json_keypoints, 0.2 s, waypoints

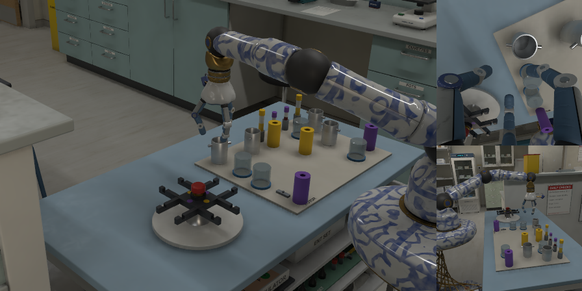R 642 105 129, 0 0 -100, -78 -62 0, 61, tips 0 -39 146, 34 19 146, -33 19 147. Base. Camera -310 1124 764, 61 -66 -44, -72 -69 3
{"arm": {"points": [641.8, 105.1, 249.3, 673.4, 130.2, 129.3, 609.8, 79.9, 129.4], "thumb": [0.0, -38.5, 146.5], "index": [33.5, 19.0, 146.4], "middle": [-33.4, 19.2, 146.6]}, "base": [0.0, 0.0, 0.000]}

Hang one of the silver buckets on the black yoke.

{"arm": {"points": [662.1, 74.0, 237.5, 693.9, 99.6, 117.6, 631.8, 47.3, 117.5], "thumb": [0.0, -38.6, 146.4], "index": [33.7, 19.0, 146.4], "middle": [-33.2, 19.2, 146.6]}, "base": [0.1, -0.1, 0.000]}
